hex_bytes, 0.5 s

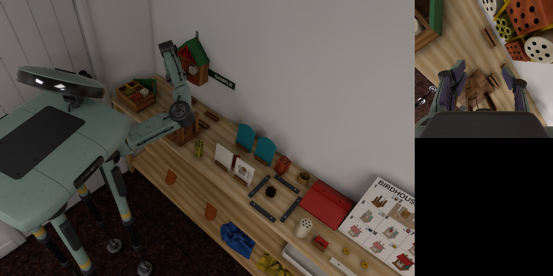R -109 933 1304, 17 93 32, 95 -24 20, 71. Base. Camera 1187, 4 73 68, 100 -6 0

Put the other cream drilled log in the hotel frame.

80080080080080080067E7DC738455
